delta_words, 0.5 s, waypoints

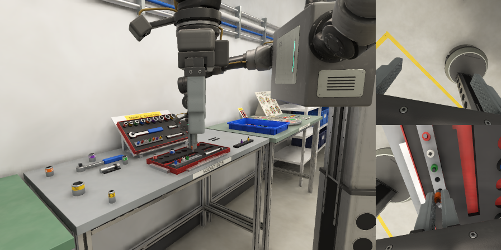R 18 290 1012, 1 100 0, -74 1 68, 11. L 16 54 351, 0 100 0, 9 0 100, 110. Base. Camera 1255, 0 18 98, 100 2 0

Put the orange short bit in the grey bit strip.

R left 9 down 22 near 9 tipleft 1 close 11 L right 0 B500500500
